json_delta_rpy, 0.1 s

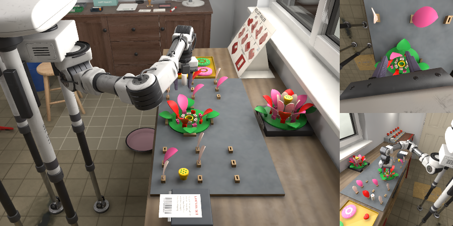R 634 114 133, -2 -1 -100, 97 26 -3, 48. Base. Camera 628 -945 733, -4 82 -57, 100 3 -3

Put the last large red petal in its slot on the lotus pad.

{"arm": {"position": {"x": 6.7, "y": 21.5, "z": 0.4}, "rotation": {"roll": 0.0, "pitch": -0.2, "yaw": -9.6}}}
